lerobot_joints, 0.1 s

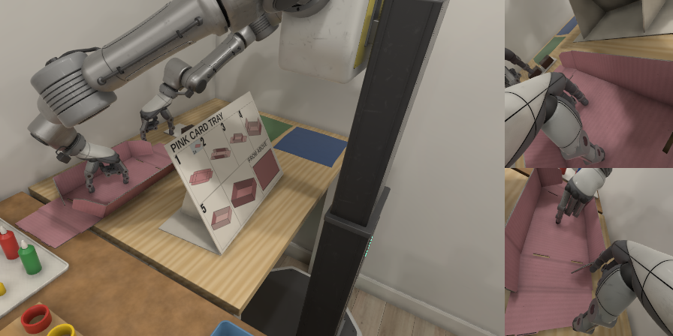R joints 58 27 -93 85 46 -32 26, 588 34 68, -3 -7 -100, 43 90 -7, 57, tips 10 1 133, 16 100 135, 7 47 80, -11 43 72. L joints 41 44 -64 69 106 -65 -99, 550 282 18, 0 -1 -100, 39 92 -1, 54, tips 11 -2 134, 16 -98 135, 7 -47 79, -11 -44 70. Torso joints 941. Base. Camera -196 785 630, 40 -74 -54, -86 -51 7
{"right_j1.pos": 57.6, "right_j2.pos": 26.7, "right_j3.pos": -93.4, "right_j4.pos": 85.4, "right_j5.pos": 45.9, "right_j6.pos": -31.6, "right_j7.pos": 25.5, "right_grip.pos": 55, "right_thumb_x.pos": 10.4, "right_thumb_y.pos": 0.5, "right_thumb_z.pos": 133.5, "right_index_x.pos": 16.4, "right_index_y.pos": 100.2, "right_index_z.pos": 134.9, "right_middle_x.pos": 6.5, "right_middle_y.pos": 47.1, "right_middle_z.pos": 80.2, "right_ring_x.pos": -10.5, "right_ring_y.pos": 43.2, "right_ring_z.pos": 71.5, "left_j1.pos": 41.2, "left_j2.pos": 44.2, "left_j3.pos": -63.8, "left_j4.pos": 69.0, "left_j5.pos": 106.3, "left_j6.pos": -65.2, "left_j7.pos": -98.9, "left_grip.pos": 52, "left_thumb_x.pos": 10.7, "left_thumb_y.pos": -2.4, "left_thumb_z.pos": 133.7, "left_index_x.pos": 15.9, "left_index_y.pos": -98.2, "left_index_z.pos": 135.5, "left_middle_x.pos": 6.8, "left_middle_y.pos": -47.1, "left_middle_z.pos": 79.0, "left_ring_x.pos": -11.1, "left_ring_y.pos": -43.5, "left_ring_z.pos": 70.2, "t1.pos": 940.6, "forward.pos": 0.0, "left.pos": 0.0, "turn_left.pos": 0.0}

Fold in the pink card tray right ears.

{"right_j1.pos": 57.8, "right_j2.pos": 26.7, "right_j3.pos": -93.8, "right_j4.pos": 85.1, "right_j5.pos": 47.2, "right_j6.pos": -30.7, "right_j7.pos": 24.5, "right_grip.pos": 55, "right_thumb_x.pos": 10.0, "right_thumb_y.pos": 0.8, "right_thumb_z.pos": 133.2, "right_index_x.pos": 17.4, "right_index_y.pos": 101.2, "right_index_z.pos": 134.9, "right_middle_x.pos": 6.5, "right_middle_y.pos": 47.2, "right_middle_z.pos": 80.6, "right_ring_x.pos": -10.5, "right_ring_y.pos": 43.3, "right_ring_z.pos": 71.0, "left_j1.pos": 41.1, "left_j2.pos": 44.0, "left_j3.pos": -64.1, "left_j4.pos": 68.7, "left_j5.pos": 105.9, "left_j6.pos": -64.9, "left_j7.pos": -98.9, "left_grip.pos": 54, "left_thumb_x.pos": 10.6, "left_thumb_y.pos": -2.5, "left_thumb_z.pos": 134.4, "left_index_x.pos": 16.1, "left_index_y.pos": -100.5, "left_index_z.pos": 135.3, "left_middle_x.pos": 6.8, "left_middle_y.pos": -47.1, "left_middle_z.pos": 78.3, "left_ring_x.pos": -11.1, "left_ring_y.pos": -43.5, "left_ring_z.pos": 70.3, "t1.pos": 940.2, "forward.pos": 0.1, "left.pos": 0.1, "turn_left.pos": 0.0}
